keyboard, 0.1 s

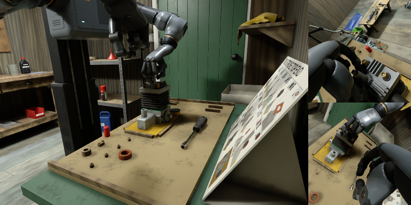R -61 15 471, 0 100 0, 49 0 87, 0, tips 17 35 107, 25 57 109, 6 44 75, -13 40 67. L -2 109 731, -1 100 0, 80 1 60, 5, tips 17 -31 108, 25 -62 109, 6 -44 68, -13 -41 61. Base. Camera 301, -1 26 96, 100 5 0

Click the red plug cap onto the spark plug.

L> x1 middle 0 -1 2 ring 0 0 2
